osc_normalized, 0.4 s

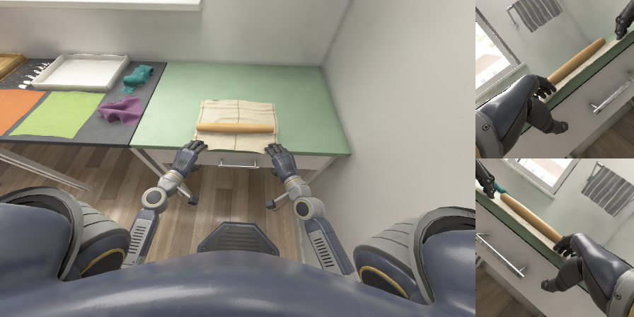R 413 -108 784, 63 23 -74, 69 25 67, 72, tips 15 3 125, 21 89 125, 4 90 125, -12 89 122, -27 89 109. L 414 165 783, 64 -23 -73, -69 25 -68, 72, tips 15 -4 125, 21 -90 125, 4 -92 126, -12 -88 122, -28 -89 109. Base. Head 3 60. Camera 96 4 1335, 50 2 -87, 5 -100 0

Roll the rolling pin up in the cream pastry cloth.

[0.037, 0.011, 0.018, 0.044, -0.108, 0.005, -0.15, 0.000, 0.025, 0.000, 0.000, -0.009, -0.001, 0.000, -0.008, 0.000, 0.000, -0.029, 0.000, 0.001, -0.035, 0.004, 0.042, -0.012, 0.017, -0.035, -0.104, -0.013, -0.23, -0.001, -0.022, 0.000, 0.000, 0.025, -0.004, 0.000, 0.000, -0.007, 0.000, 0.041, 0.000, 0.002, 0.047, -0.001, 0.000, 0.000, 0.000, 0.000, 0.000]
